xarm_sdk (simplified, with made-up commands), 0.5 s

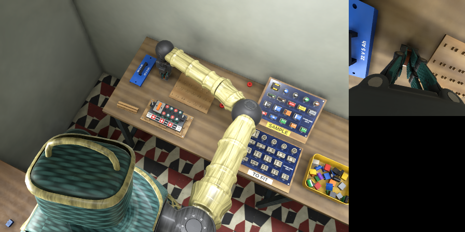R 775 123 835, 0 0 -100, -3 -100 0, 11. Base. Camera 64 -168 2269, 33 11 -94, 34 -94 1
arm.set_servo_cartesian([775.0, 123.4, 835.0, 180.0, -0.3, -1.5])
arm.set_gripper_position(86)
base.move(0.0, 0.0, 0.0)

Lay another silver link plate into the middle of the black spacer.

arm.set_servo_cartesian([691.1, 87.8, 902.6, 179.7, 0.0, -3.0])
arm.set_gripper_position(4)
